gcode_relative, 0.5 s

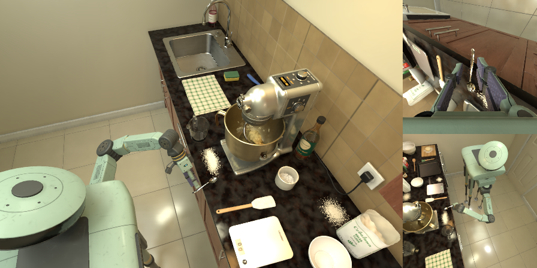R 299 -432 34, -54 -29 -79, 80 13 -59, 30. Camera -204 -303 1037, 60 -19 -78, -30 -95 0

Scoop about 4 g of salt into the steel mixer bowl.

G91 G1 X5.5 Y14.9 Z-11.7 A-8.6 B16.6 C4.4 S30.0
